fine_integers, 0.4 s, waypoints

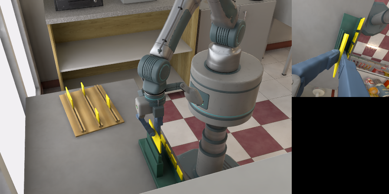R 561 259 172, 0 5 -100, -98 21 1, 3. Camera 952 897 862, -39 -71 -58, -87 49 -1
56142,25924,17230,-19497,24200,576,321

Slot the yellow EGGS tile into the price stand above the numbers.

56532,25887,16700,-19492,24195,576,0
